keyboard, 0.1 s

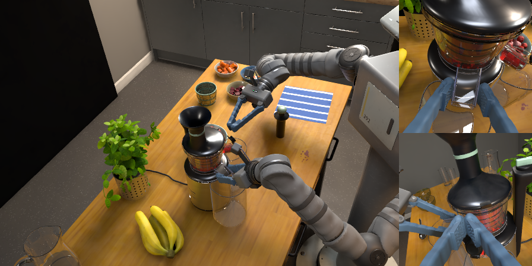R 30 830 915, -65 30 -70, -71 9 70, 0. L 0 921 793, -51 64 57, 75 1 66, 36. Camera 1119, -6 68 73, 100 9 0

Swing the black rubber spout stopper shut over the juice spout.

R> a3 f3 s2 L> x10
